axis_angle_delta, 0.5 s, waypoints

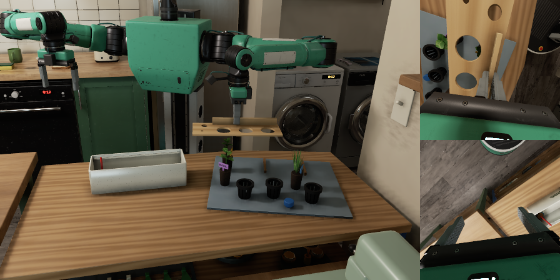R 525 -225 271, 0 0 -100, 0 100 0, 110. L 452 387 187, 0 0 -100, -96 -29 0, 8. Base. Camera 1609 607 643, -88 -24 -41, -27 96 2

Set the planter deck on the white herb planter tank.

right position: 0.0 -0.1 0.0
left position: 9.0 -18.3 -0.5; rotation: -0.04 -0.03 1.00 6.6; gripper: 0.7
base: 0.0 0.0 0.0
